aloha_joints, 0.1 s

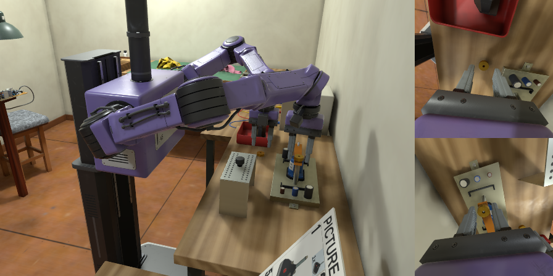R joints 117 15 72 77 -29 -105 5, 536 -30 928, -1 0 -100, -100 9 1, 36. L joints 127 47 62 121 83 93 128, 415 150 875, 0 0 -100, 100 1 0, 43. Torso joints 608. Base. Camera 492 -858 1329, -24 88 -41, 96 27 1
[2.210, 0.816, 1.078, 2.107, 1.452, 1.623, 2.238, 0.45, 2.038, 0.262, 1.254, 1.336, -0.508, -1.832, 0.081, 0.38, 0.608, 0.000, 0.000, 0.000]

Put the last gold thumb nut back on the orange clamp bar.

[2.208, 0.816, 1.077, 2.107, 1.451, 1.621, 2.239, 0.45, 1.933, 0.286, 1.399, 1.337, -0.584, -1.947, -0.442, 0.38, 0.608, 0.000, 0.000, 0.000]
